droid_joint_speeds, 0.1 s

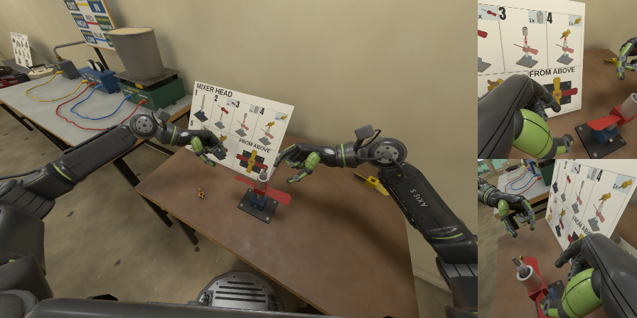R joints 31 49 -21 120 -85 67 -144, 393 -106 172, -36 70 -61, 90 44 -2, 31, tips 15 15 124, 16 79 125, 6 43 74, -10 41 65, -22 39 60. L joints 61 54 -60 103 112 -52 17, 453 93 153, -40 -64 -66, -84 54 -1, 22, tips 15 -21 124, 15 -72 125, 6 -44 74, -10 -40 65, -21 -39 59. Torso joints 358. Base. Camera 102 5 527, 68 4 -73, 6 -100 0

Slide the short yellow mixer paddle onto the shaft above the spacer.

[-0.55, 0.64, 0.60, 0.05, 0.08, -0.26, 0.01, 0.65, -0.001, -0.021, 0.000, -0.011, 0.011, 0.000, 0.000, 0.000, 0.000, 0.000, 0.000, 0.000, 0.000, 0.000, 0.000, 0.06, -0.04, 0.00, -0.05, -0.03, -0.39, -0.48, 0.76, 0.000, 0.013, -0.002, 0.000, -0.027, -0.002, 0.010, 0.000, 0.005, 0.000, 0.000, 0.000, -0.001, -0.010, 0.005, 0.000, 0.000, 0.000, 0.00]
